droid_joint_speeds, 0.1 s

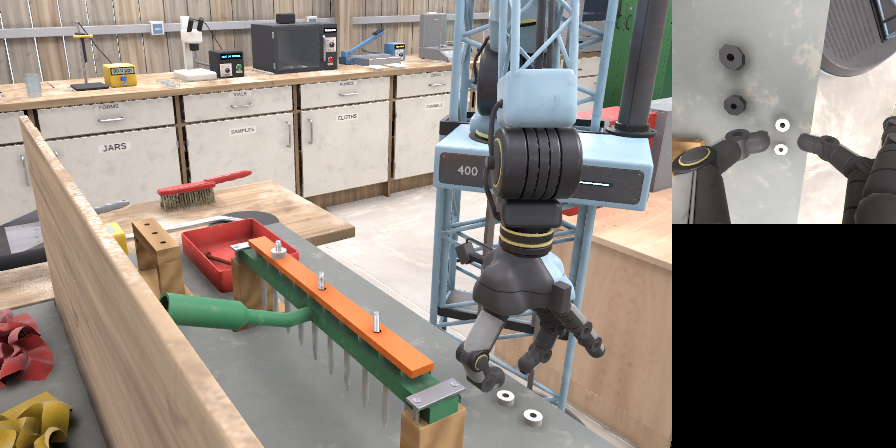R joints -4 32 7 130 -11 18 -124, 536 86 41, 0 0 -100, -82 57 0, 33, tips 0 -29 158, 30 124 157, 0 27 161, -30 125 157. Torso joints 523. Camera 1210 144 495, -85 -38 -36, -40 92 -1

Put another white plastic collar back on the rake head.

[-0.04, 0.15, -0.06, 0.02, -0.06, -0.18, 0.05, 0.78, 0.000, 0.000, 0.000, 0.000, 0.000, 0.000, 0.000, 0.000, 0.000, 0.000, 0.000, 0.000, 0.001]
